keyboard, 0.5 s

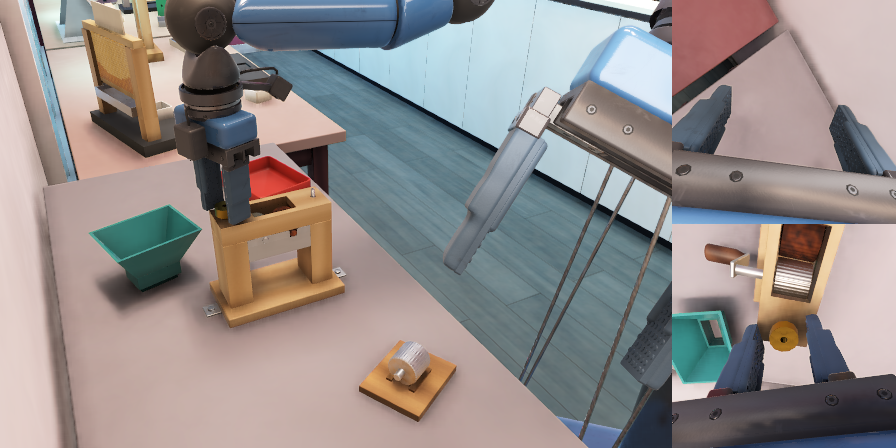R -140 349 633, 0 100 0, 74 0 -67, 42. L 107 182 229, -50 81 -30, -85 -40 34, 94. Base. Camera 504, 0 51 86, 100 1 0

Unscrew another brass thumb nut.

R> a1 f2 e12
